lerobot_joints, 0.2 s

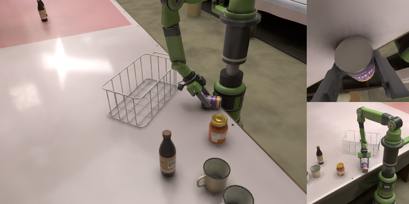R joints -5 89 103 43 34 -24, 183 106 23, -50 34 -79, -56 -83 0, 53. Camera 705 900 723, -24 -77 -59, -94 34 -6
{"j1.pos": -4.8, "j2.pos": 88.7, "j3.pos": 103.0, "j4.pos": 43.3, "j5.pos": 33.9, "j6.pos": -24.0, "grip.pos": 51}

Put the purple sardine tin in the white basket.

{"j1.pos": -4.8, "j2.pos": 87.0, "j3.pos": 104.8, "j4.pos": 43.5, "j5.pos": 33.8, "j6.pos": -24.2, "grip.pos": 41}
